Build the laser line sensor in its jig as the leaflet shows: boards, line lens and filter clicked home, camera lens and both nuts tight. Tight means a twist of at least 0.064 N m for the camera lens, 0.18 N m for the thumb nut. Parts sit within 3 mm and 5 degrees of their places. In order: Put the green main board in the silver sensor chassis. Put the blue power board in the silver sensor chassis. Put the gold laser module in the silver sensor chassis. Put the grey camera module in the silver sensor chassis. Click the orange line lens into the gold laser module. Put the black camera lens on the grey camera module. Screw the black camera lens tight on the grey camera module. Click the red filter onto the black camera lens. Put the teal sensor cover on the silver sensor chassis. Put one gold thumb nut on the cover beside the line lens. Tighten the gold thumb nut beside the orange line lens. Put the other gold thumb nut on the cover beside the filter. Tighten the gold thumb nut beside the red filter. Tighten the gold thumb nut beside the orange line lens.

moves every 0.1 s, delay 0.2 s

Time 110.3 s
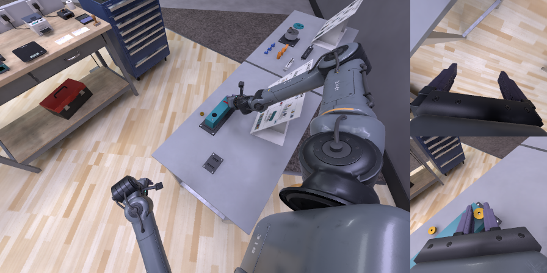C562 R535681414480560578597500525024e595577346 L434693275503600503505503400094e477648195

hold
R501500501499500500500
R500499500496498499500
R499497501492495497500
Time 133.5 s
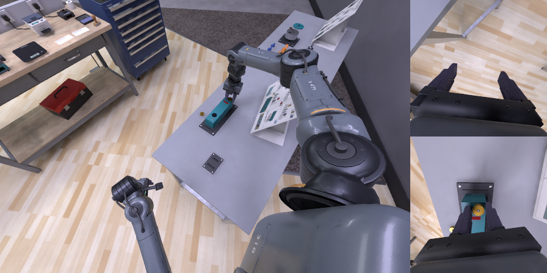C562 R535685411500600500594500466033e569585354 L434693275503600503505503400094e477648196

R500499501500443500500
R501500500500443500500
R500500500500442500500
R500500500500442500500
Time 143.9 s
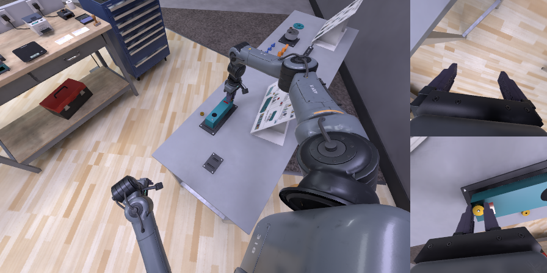C562 R535685412500600501430501428024e570589353 L434693275503600503505503400094e477648195

R500500500500500500510
R500500500500500500507
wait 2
R500498500500499500500
R499491500500494500500
R497482499500487500520
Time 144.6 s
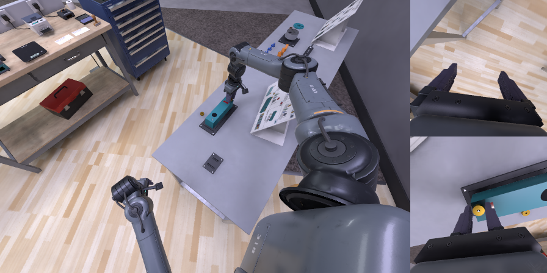C562 R535685412500600501430501428031e570589353 L434693275503600503505503400094e477648195

R494474498500476500500
R489471497500467500500
R483471495500461500500
R479475493500458500500
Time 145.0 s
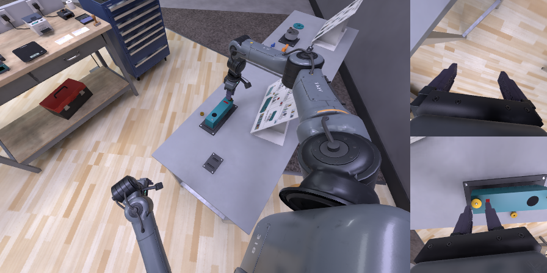C562 R533676411500600501453501412032e572586353 L434693275503600503505503400094e477648196

R475480492499457500500
R472486492499457500500e484493504
R471493492500457500500e484491504
R471498491500457500500e483494503
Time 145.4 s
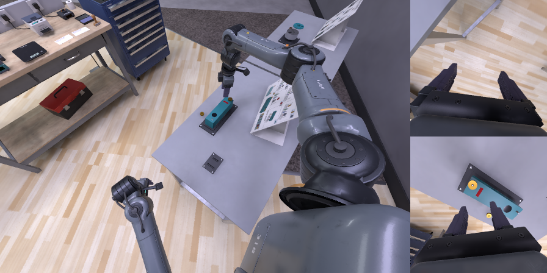C562 R523665408499600500516500401051e571582354 L434693275503600503505503400094e477648196

R472505491500457500500e481500502
R473509491500456500500e480502502
R475514492500456500500
R476518493500457500500
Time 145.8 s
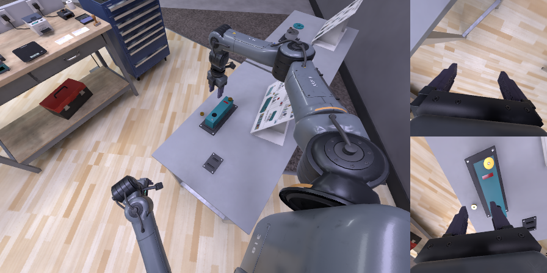C562 R511666404499600500574500432051e563580355 L434693275503600503505503400094e477648195

R479522493500457500500
R481525494500457500500
R484528495500457500500
R486530496500457501500
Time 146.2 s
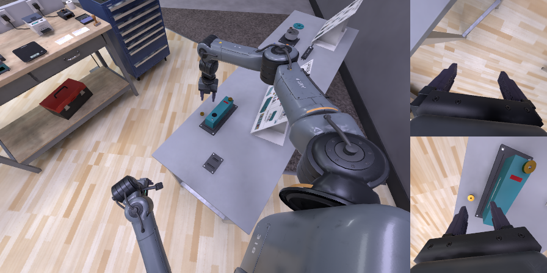C562 R501674401500600499600500493051e554583355 L434693275503600503505503400094e477648196

R489532497501459501500
R492533497501464500500
R494529498500473500500
R496522500500483501500
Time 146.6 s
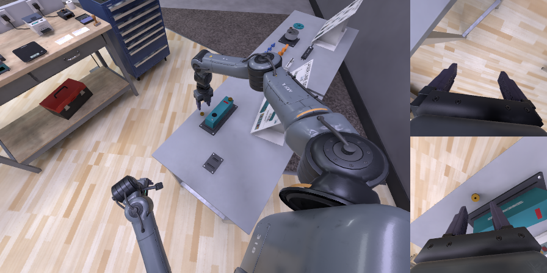C562 R495688399500600500585500553051e545588354 L434693275503600503505503400094e477648195

R499512501501492500500
R501505500
hold
hold
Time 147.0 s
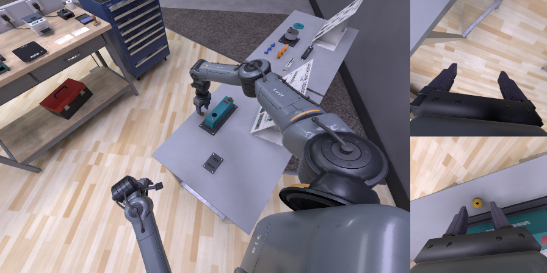C562 R494696399500600500570500571051e539592352 L434693275503600503505503400094e477648196

R499501501
R498508501500500501500
R497515501
R498517500
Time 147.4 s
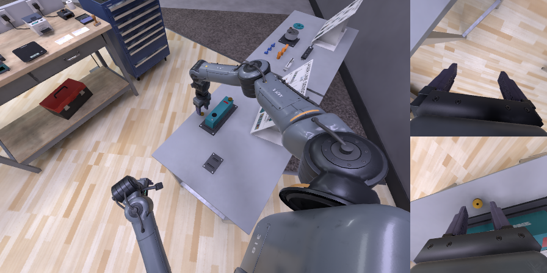C562 R493697399500600500571500571051e538592352 L434693275503600503505503400094e477648196

R498516500500500500460
R500509501500500500460
R501503501500500500460
R500500501500500500460
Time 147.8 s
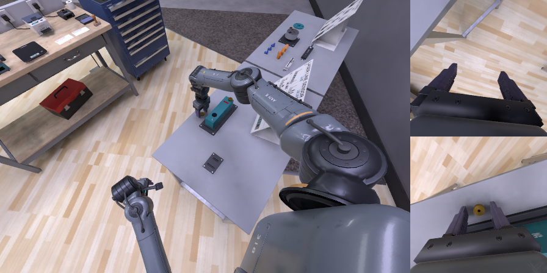C562 R493704399500600500571500571051e533597349 L434693275503600503505503400094e477648195

R499500500500500500467
hold
R500498499500499500500
R501489499500494500500
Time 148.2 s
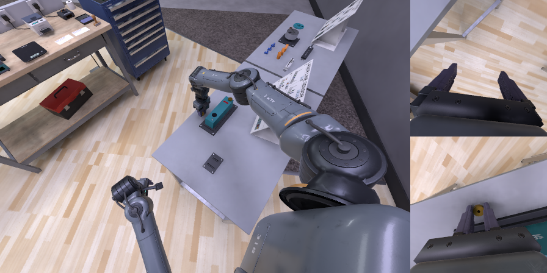C562 R493704399500600500571500571024e532598348 L434693275503600503505503400094e477648195

R501478499500487500500
R503466497500476500500
R505459493499465500500
R509458488499458500500
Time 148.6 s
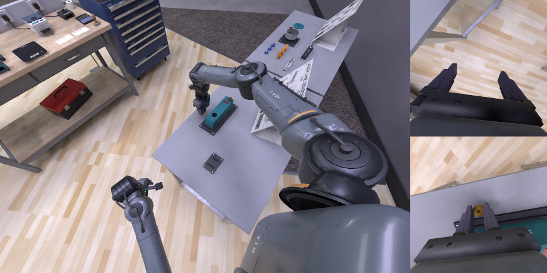C562 R493697399500600500559500581024e536594351 L434693275503600503505503400094e477648196

R511461483499455500500e532469508
R515467477499455500500e534473505
R518473472499455500500
R522484466500456499500
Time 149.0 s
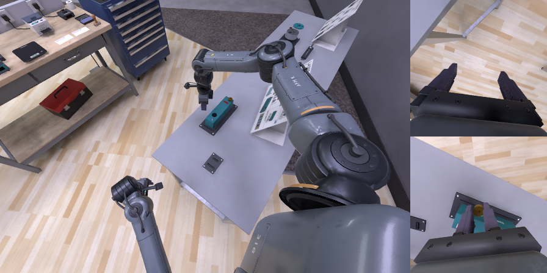C562 R497679392499600500498500600024e551580356 L434693275503600503505503400094e477648196

R522497464500459499500
R517510473499470500500
R510517485499482500500
R504513493499492500500
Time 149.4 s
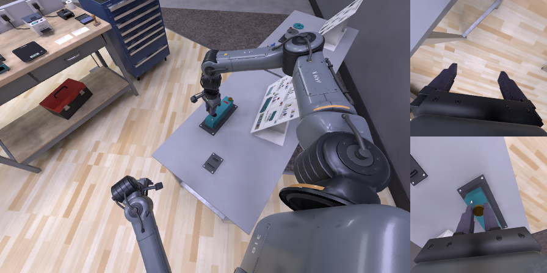C562 R506674378500600500439500579024e567574355 L434693275503600503505503400094e477648196

R500506498
R500502501500500500500
R500500501
hold
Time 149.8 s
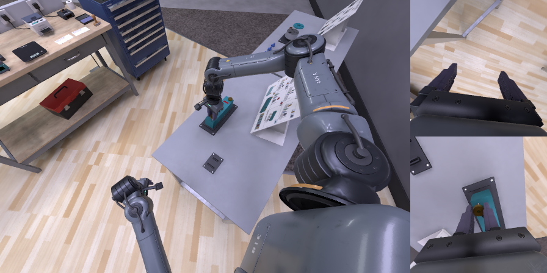C562 R507679375500600499431501572024e569575355 L434693275503600503505503400094e477648196

hold
R500500500
R500502500
R500505499501500500500
R500506499
R500505499
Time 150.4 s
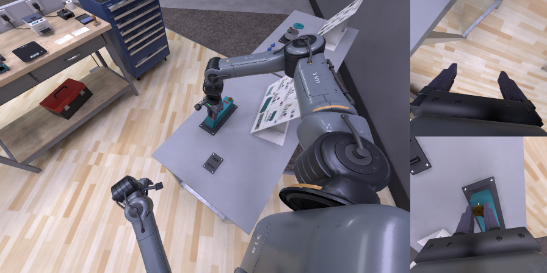C562 R507679376500600499431501572024e569576355 L434693275503600503505503400094e477648196

R500505500
R500505500
R500505500
R500505500
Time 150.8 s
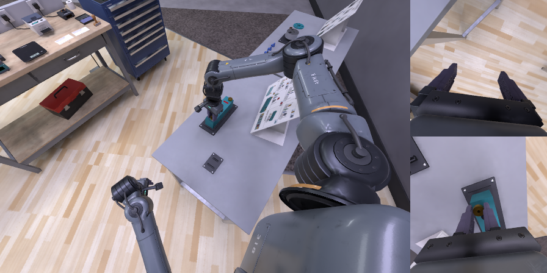C562 R507682375500600500430500572024e568576355 L434693275503600503505503400094e477648196

R500506500
R500506501
R500500500
hold
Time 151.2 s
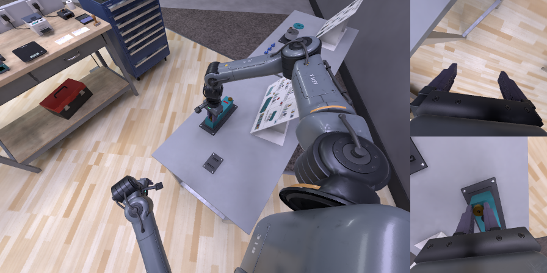C562 R507684375500600500430500572024e567577355 L434693275503600503505503400094e477648196

hold
hold
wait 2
R500500501500508501500
R499500501501518501500
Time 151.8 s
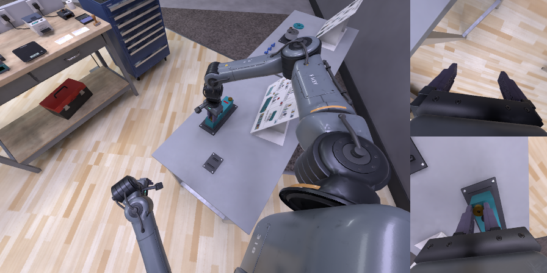C562 R508684375500600500430500572024e567577355 L434693275503600503505503400094e477648196

R499500501501534500500
R500500501501547500500
R500500501501553500500
R500500501500554500500
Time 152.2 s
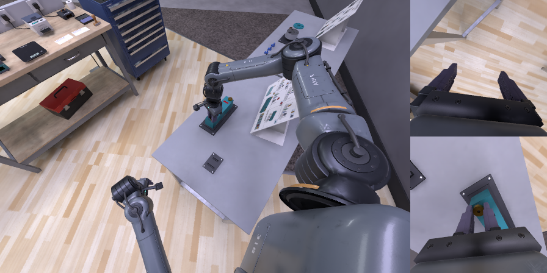C562 R507684375500600500454500589024e568578355 L434693275503600503505503400094e477648196

R500500501501554501500
R500500501501554500500e500500500
R500500501500554500500
R501500501500554500500
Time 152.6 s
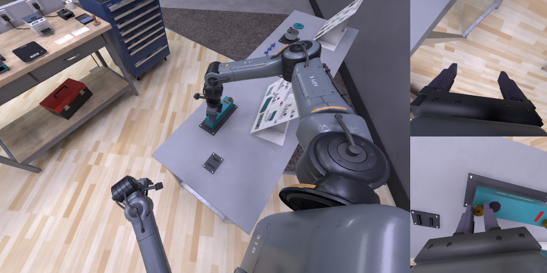C562 R507684375500600501534499594024e569579355 L434693275503600503505503400094e477648196

R501500501501554500500
R501500501500554500500
R501500500500554500500
R501500500500554500500
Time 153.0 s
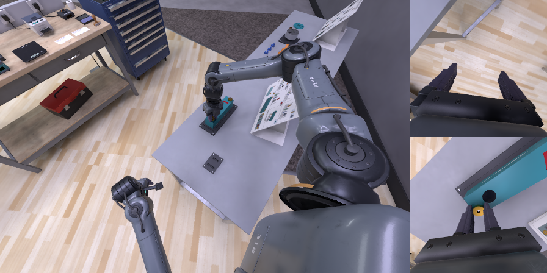C562 R508684376500600501592500538024e569580355 L434693275503600503505503400094e477648196

R500500500500554500500e500500500
R500500500500554500500
R500500500500554500500
R500500500500555500500
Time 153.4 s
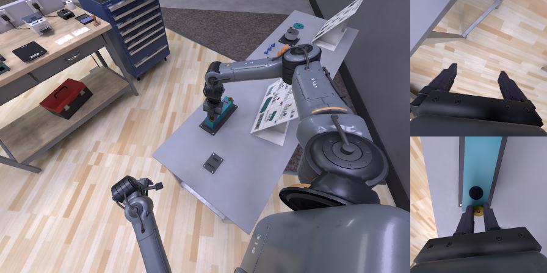C562 R508684376500600500591500458024e569581354 L434693275503600503505503400094e477648196

R500500500500554500500
R500500499500554500500
R500500499500554500500
R500500500500554500500e500501500
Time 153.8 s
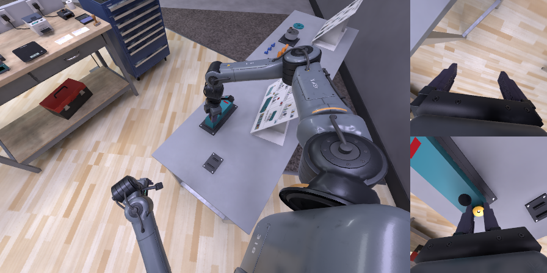C562 R508684375500600500530500405024e570583354 L434693275503600503505503400094e477648196

R500500500500554500500
R499500500500554500510
R499500500500555500509
R499500500500551500500
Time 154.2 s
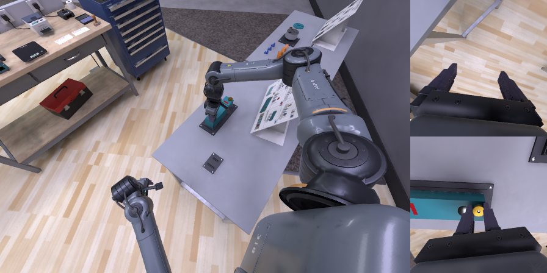C562 R508684375500600500450500414024e571583354 L434693275503600503505503400094e477648196

R499500500500531500500
hold
hold
R501501500500500500500
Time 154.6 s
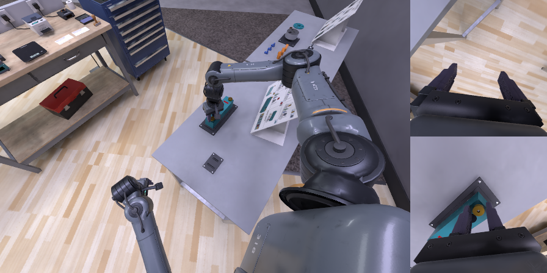C562 R508684375500600500406500465034e571585354 L434693275503600503505503400094e477648196

hold
R500500500
hold
hold
